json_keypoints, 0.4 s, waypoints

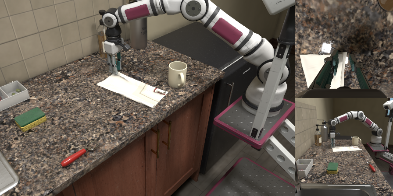R 897 326 27, 1 0 -100, 20 -98 0, 32. Camera 15 989 669, 57 -56 -60, -71 -71 -1
{"arm": {"points": [896.5, 326.5, 146.6, 892.1, 351.6, 26.6, 902.3, 300.9, 26.7]}}

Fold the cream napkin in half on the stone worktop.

{"arm": {"points": [895.8, 324.9, 144.3, 891.5, 350.1, 24.3, 901.7, 299.3, 24.4]}}
